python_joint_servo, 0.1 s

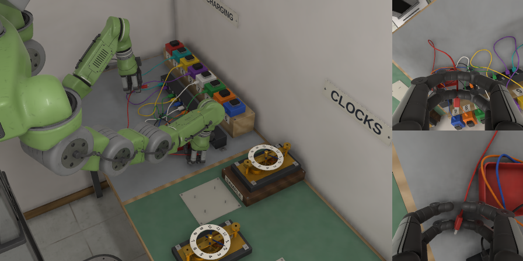R joints -23 45 2 34 164 104 92, 548 82 806, -20 22 -95, 25 95 17, 12, tips 18 -13 130, 18 14 130, -18 15 130, -18 -14 131. L joints 22 -29 84 66 118 158 -27, 444 316 1006, 12 -7 -99, 49 87 0, 0, tips 19 4 131, 18 -4 131, -18 -7 130, -18 7 130. Torso joints 754. Base. Camera 24 -906 1966, 36 64 -68, 87 -49 -1
right.servo_j([-0.408, 0.783, 0.037, 0.589, 2.858, 1.819, 1.605])
right.gripper.move(0.012)
right.move_thumb(0.018, -0.013, 0.130)
right.move_index(0.018, 0.014, 0.130)
right.move_middle(-0.018, 0.015, 0.130)
right.move_ring(-0.018, -0.014, 0.131)
left.servo_j([0.385, -0.501, 1.474, 1.150, 2.064, 2.755, -0.465])
left.gripper.move(0.000)
left.move_thumb(0.019, 0.004, 0.131)
left.move_index(0.018, -0.004, 0.131)
left.move_middle(-0.018, -0.007, 0.130)
left.move_ring(-0.018, 0.007, 0.130)
torso.move(0.754)
base.move(0.000, 0.000, 0.000)

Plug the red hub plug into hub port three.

right.servo_j([-0.408, 0.788, 0.035, 0.584, 2.856, 1.821, 1.599])
right.gripper.move(0.005)
right.move_thumb(0.018, -0.011, 0.130)
right.move_index(0.018, 0.010, 0.130)
right.move_middle(-0.018, 0.010, 0.130)
right.move_ring(-0.018, -0.009, 0.131)
left.move_thumb(0.019, -0.019, 0.109)
left.move_index(0.018, 0.031, 0.095)
left.move_middle(-0.018, 0.024, 0.099)
left.move_ring(-0.018, -0.024, 0.099)
